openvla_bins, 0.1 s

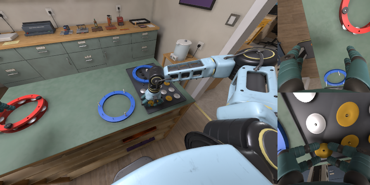R 76 72 572, 0 66 76, 99 -8 8, 15, tips 19 -15 108, 19 15 107, -19 15 107, -19 -15 108. L -477 107 299, 0 65 76, -24 -73 63, 112, tips 19 66 131, 19 -66 131, -19 -66 131, -19 66 131. Base. Head -26 49. Camera 496, 0 -65 -76

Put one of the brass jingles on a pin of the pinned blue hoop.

121 120 124 128 125 124 0 128 128 128 128 128 128 128 128 128 128 128 128 128 128 128 128 128 128 255 128 128 128 128 128 128 128 128 128 128 128 128 128 128 128 128 128
